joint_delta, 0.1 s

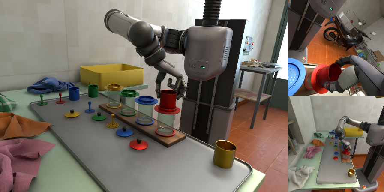R joints 108 35 72 102 -41 -67 -76, 388 16 151, 0 0 -100, -63 78 0, 45, tips 12 9 104, 20 66 105, 6 67 105, -8 36 47. Torso joints 753. Base. Camera 910 288 327, -78 -55 -30, -59 81 6

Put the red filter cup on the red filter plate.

R498499498500498503499486t501504500i500498500m500498500r500500500 B500500500
